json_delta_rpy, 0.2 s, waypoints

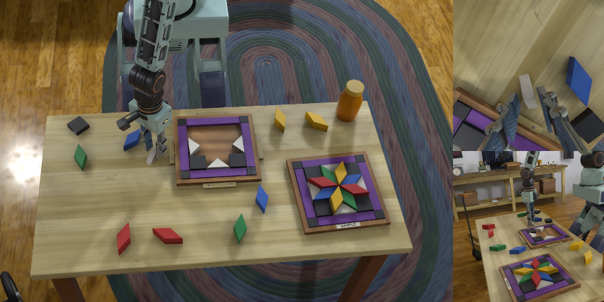R 412 -64 42, 0 0 -100, -67 -75 0, 31. Base. Camera 1348 -12 1334, -57 9 -81, 10 99 4

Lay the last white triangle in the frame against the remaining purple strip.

{"arm": {"position": {"x": 0.1, "y": -0.1, "z": 0.1}, "grip": 0.09}, "base": {"forward": -0.2, "left": 0.1, "turn_left": 0.0}}
